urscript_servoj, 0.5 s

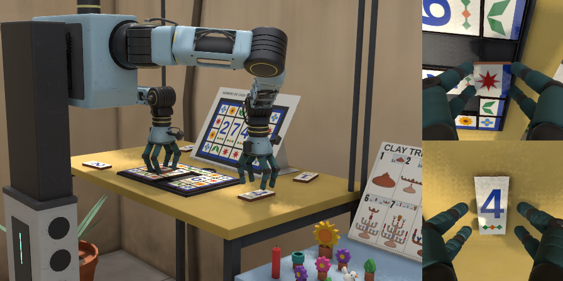R joints 91 59 -121 108 -100 62 -38, 422 -270 47, 0 0 -100, -1 -100 0, 61, tips 19 -39 131, 19 39 131, -19 39 131, -19 -38 131. L joints 55 26 -89 117 -125 91 -84, 306 28 51, 0 1 -100, -99 -11 0, 45, tips 19 30 130, 19 -31 131, -19 -31 131, -19 30 131. Torso joints 792. Base. Camera -664 -1268 442, 66 73 -19, 74 -67 1
servoj([1.5857, 1.0213, -2.1089, 1.8785, -1.7404, 1.0740, -0.6567]) # right
rq_move(115) # right
set_thumb([0.019, -0.039, 0.131]) # right
set_index([0.019, 0.039, 0.131]) # right
set_middle([-0.019, 0.039, 0.131]) # right
set_ring([-0.019, -0.038, 0.131]) # right
servoj([0.9589, 0.4587, -1.5541, 2.0412, -2.1740, 1.5966, -1.4630]) # left
rq_move(153) # left
set_thumb([0.019, 0.030, 0.130]) # left
set_index([0.019, -0.031, 0.131]) # left
set_middle([-0.019, -0.031, 0.131]) # left
set_ring([-0.019, 0.030, 0.131]) # left
set_torso([0.792])
set_base([0.000, 0.000, 0.0000])

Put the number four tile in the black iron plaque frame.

servoj([1.5853, 1.0221, -2.1088, 1.8781, -1.7397, 1.0730, -0.6582]) # right
servoj([0.9646, 0.3899, -1.5814, 2.0028, -2.1821, 1.5885, -1.5151]) # left
rq_move(186) # left
set_thumb([0.019, 0.021, 0.129]) # left
set_index([0.019, -0.015, 0.127]) # left
set_middle([-0.019, -0.016, 0.127]) # left
set_ring([-0.019, 0.015, 0.127]) # left
